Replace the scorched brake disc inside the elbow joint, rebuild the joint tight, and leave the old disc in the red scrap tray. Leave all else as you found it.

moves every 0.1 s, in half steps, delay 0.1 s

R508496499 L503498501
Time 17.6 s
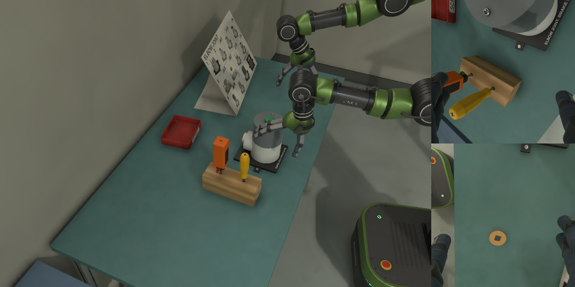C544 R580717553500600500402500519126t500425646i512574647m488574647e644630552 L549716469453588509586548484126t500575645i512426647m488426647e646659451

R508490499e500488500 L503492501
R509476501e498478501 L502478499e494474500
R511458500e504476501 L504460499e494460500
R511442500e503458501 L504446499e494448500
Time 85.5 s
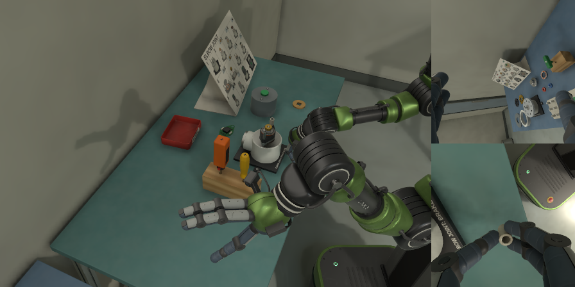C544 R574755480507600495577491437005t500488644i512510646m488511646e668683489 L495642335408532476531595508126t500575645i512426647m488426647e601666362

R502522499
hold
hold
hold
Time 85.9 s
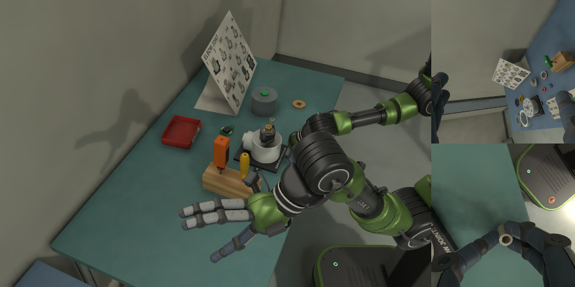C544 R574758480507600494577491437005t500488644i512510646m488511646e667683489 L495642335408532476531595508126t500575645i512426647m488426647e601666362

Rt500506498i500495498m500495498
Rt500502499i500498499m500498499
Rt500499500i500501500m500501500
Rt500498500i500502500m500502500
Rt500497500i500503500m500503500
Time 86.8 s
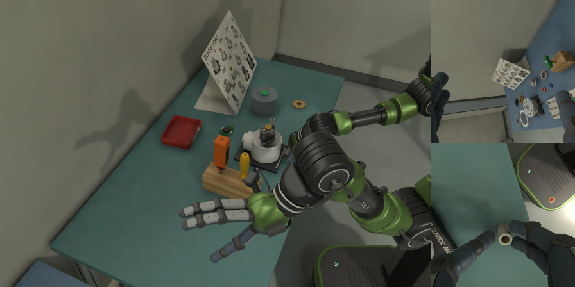C544 R574758480507600494577491437026t500478645i512521646m488521646e667683489 L495642335408532476531595508126t500575645i512426647m488426647e601666362

hold
R501498502
R501486502t500499500
R501472502
R503458501
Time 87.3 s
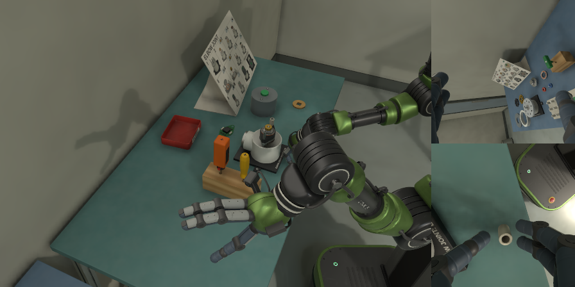C544 R574757480507600495577491437032t500475645i512524646m488524646e667683489 L495642335408532476531595508126t500575645i512426647m488426647e601666362

R503444501
R498422507
R490402514
R479390531
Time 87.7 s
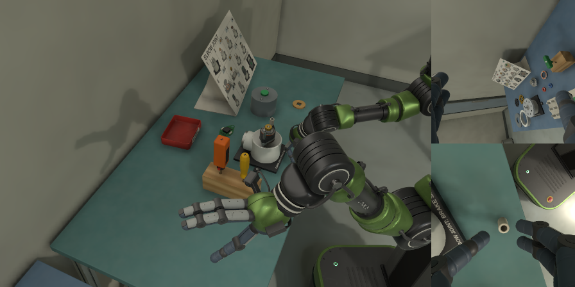C544 R574746480507600494577491437032t500475645i512524646m488524646e669683489 L495642335408532476531595508126t500575645i512426647m488426647e601667362

R469388545
R458392560
R451400571
R444410582
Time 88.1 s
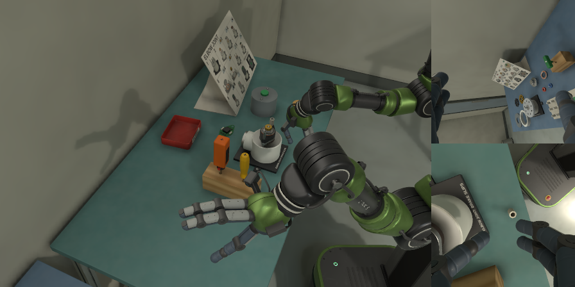C544 R568727488507600494577491437032t500475645i512524646m488524646e662684487 L495642335408532476531595508126t500575645i512426647m488426647e601667362

R440420588
R437434591
R437452591
R449480576
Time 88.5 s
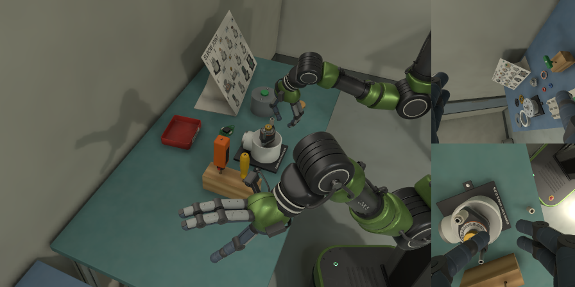C544 R557714503507600494577491437032t500475645i512524646m488524646e647684487 L495642335408532476531595508126t500575645i512426647m488426647e601667362

R462504559
R480516533
R493518515
hold
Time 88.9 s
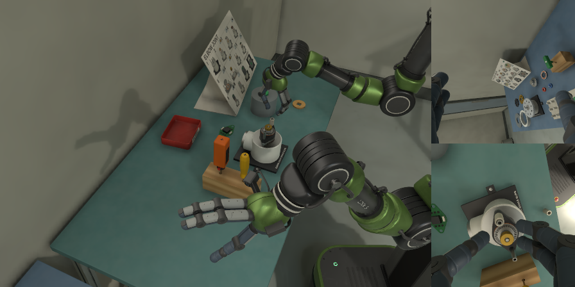C544 R551715512507600494577491437032t500475645i512524646m488524646e642683489 L495642335408532476531595508126t500575645i512426647m488426647e601667362

hold
hold
R502500499
hold
